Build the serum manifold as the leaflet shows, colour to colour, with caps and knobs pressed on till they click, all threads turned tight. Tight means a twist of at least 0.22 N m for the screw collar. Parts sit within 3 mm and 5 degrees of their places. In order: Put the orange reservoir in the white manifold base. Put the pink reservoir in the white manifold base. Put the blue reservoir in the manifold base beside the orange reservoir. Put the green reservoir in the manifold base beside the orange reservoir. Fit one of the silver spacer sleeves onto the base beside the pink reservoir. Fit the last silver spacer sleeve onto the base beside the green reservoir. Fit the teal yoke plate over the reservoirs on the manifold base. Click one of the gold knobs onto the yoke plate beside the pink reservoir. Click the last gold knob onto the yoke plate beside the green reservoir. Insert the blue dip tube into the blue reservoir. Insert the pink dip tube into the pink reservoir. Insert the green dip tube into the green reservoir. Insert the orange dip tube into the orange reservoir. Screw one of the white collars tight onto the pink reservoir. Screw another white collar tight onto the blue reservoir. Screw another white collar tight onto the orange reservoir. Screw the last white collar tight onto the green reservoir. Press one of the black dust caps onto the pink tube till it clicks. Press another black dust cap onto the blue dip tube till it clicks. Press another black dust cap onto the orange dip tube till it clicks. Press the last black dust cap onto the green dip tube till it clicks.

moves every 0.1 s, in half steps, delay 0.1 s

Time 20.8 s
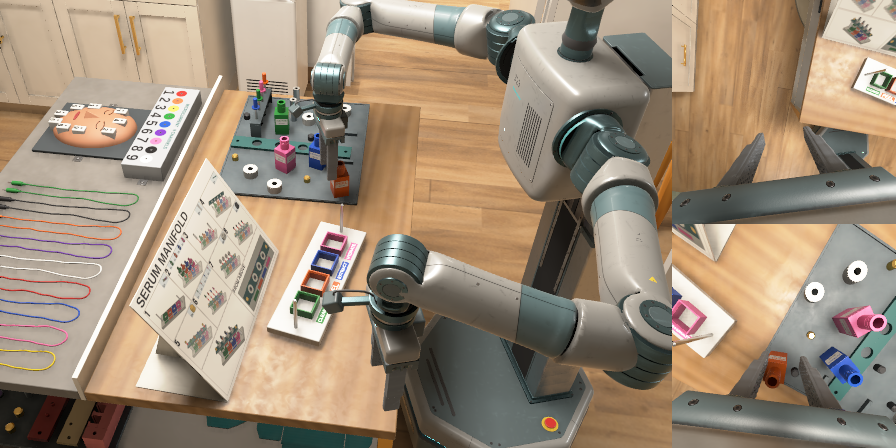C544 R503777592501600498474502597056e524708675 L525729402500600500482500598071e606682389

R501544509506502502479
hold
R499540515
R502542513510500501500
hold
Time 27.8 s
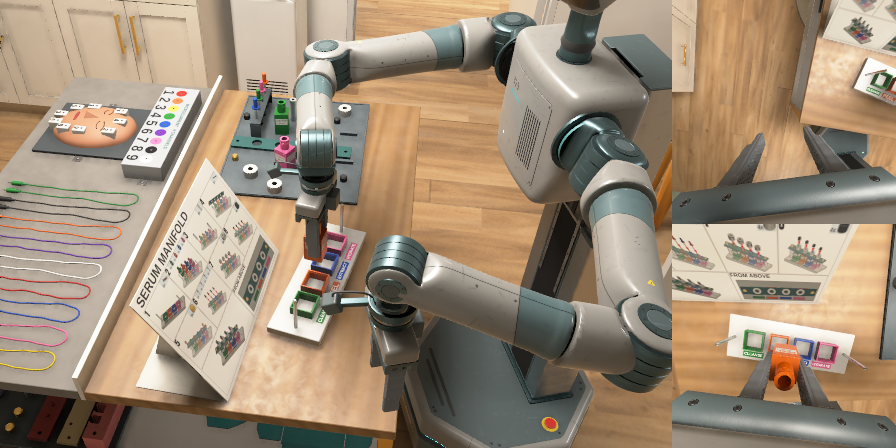C544 R497764508500600501531499595040e503701592 L525730402500600500482500598071e606682389

hold
hold
hold
hold
hold
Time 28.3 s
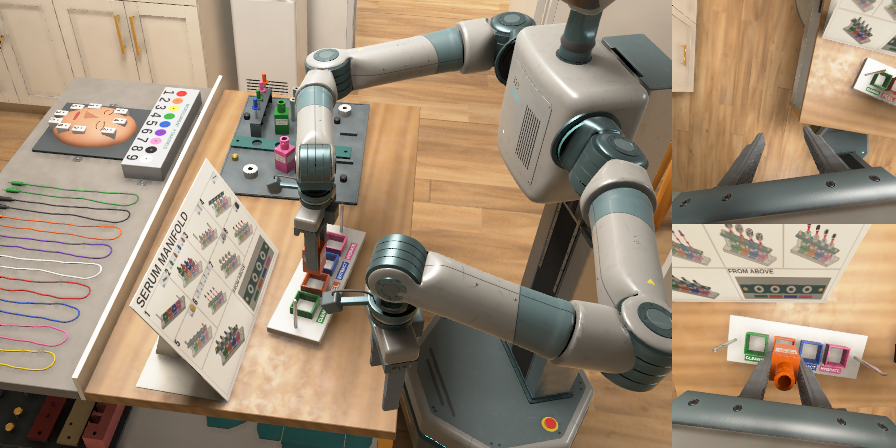C544 R496770506500600500532500595040e504705591 L525730402500600500482500598071e606682389

hold
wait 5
R501510503
R503524503
R504538501500502500500
R504542501
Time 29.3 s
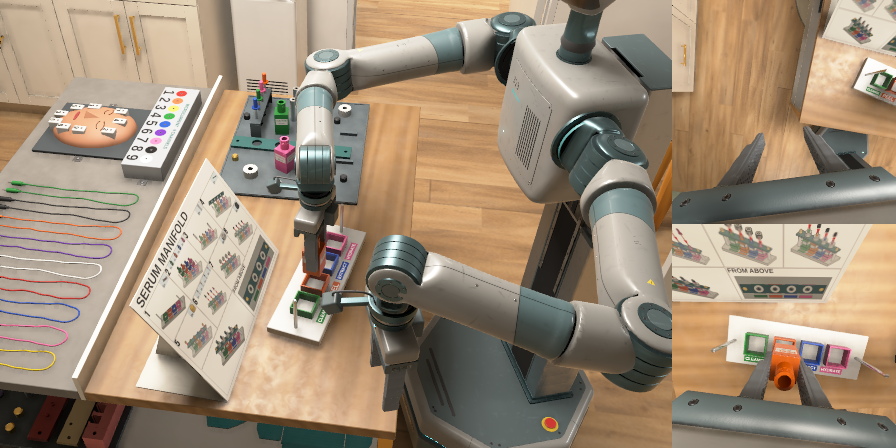C544 R496771506500600500532500595040e504705591 L525730402500600500482500598071e606682389

R504540499
R504534501
R504532501498500499500
R504534501
R501532503
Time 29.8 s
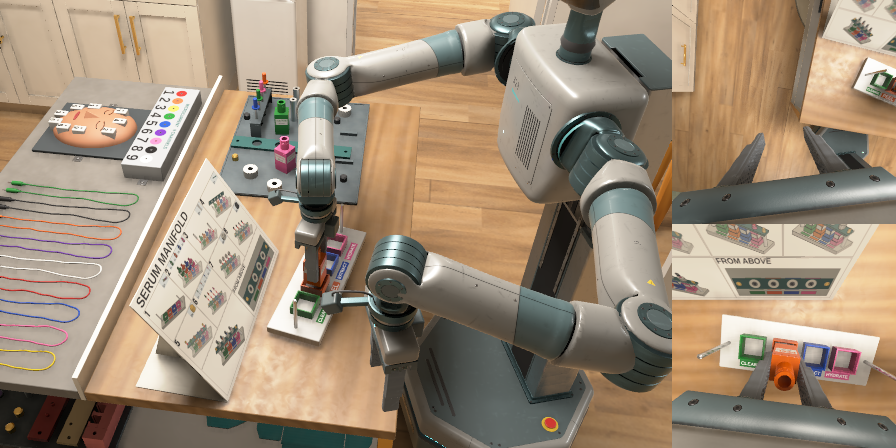C544 R497779506500600500533500595040e504710591 L525730402500600500482500598071e606682389

R501528503
hold
R501508503
hold
hold
